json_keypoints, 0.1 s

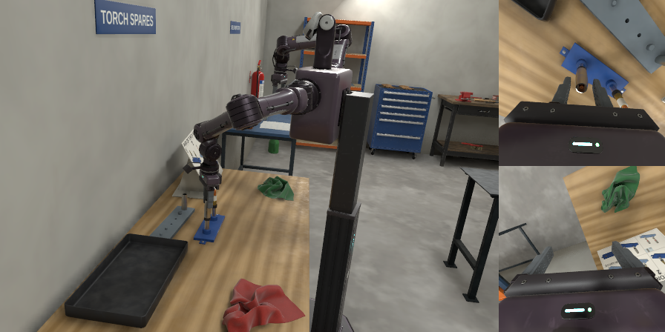R 376 -456 446, 0 0 -100, 0 100 0, 110. L 348 346 140, 0 0 -100, 71 -71 0, 40. Base. Camera -324 1616 775, 36 -88 -32, -92 -39 7
{"right": {"points": [376.5, -456.4, 565.5, 376.1, -521.3, 445.5, 376.2, -391.3, 445.6]}, "left": {"points": [347.3, 346.5, 259.8, 368.9, 325.1, 139.9, 326.4, 367.8, 139.7]}, "base": [0.0, 0.0, 0.000]}

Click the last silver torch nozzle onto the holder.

{"right": {"points": [375.4, -456.5, 565.8, 375.2, -521.4, 445.7, 375.3, -391.4, 445.8]}, "left": {"points": [360.8, 336.7, 297.0, 383.2, 316.0, 177.1, 339.3, 357.2, 176.9]}}
